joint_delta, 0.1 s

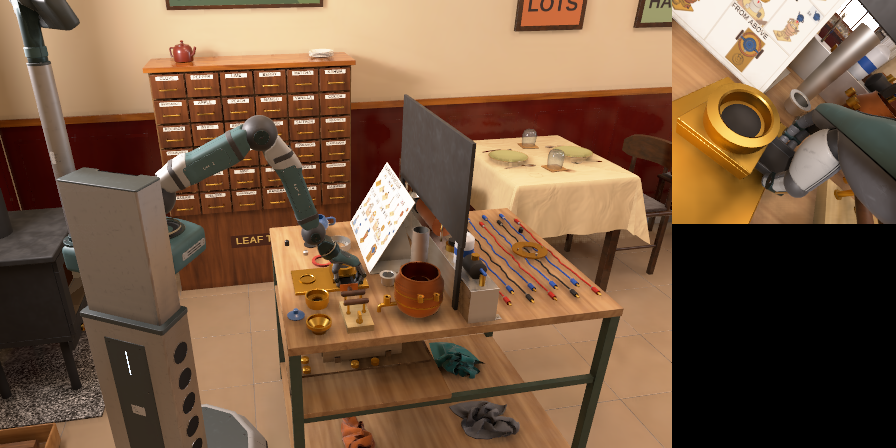R joints 57 56 106 -19 4, 382 -458 29, 3 3 -100, 50 -86 -1, 43, tips 15 18 124, 21 75 125, 4 76 125. Torso joints 703. Base. Camera -1069 -942 974, 85 31 -43, 33 -94 -1

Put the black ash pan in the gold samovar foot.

R494501500499508485t502523494i500484496m500493498 B500500500
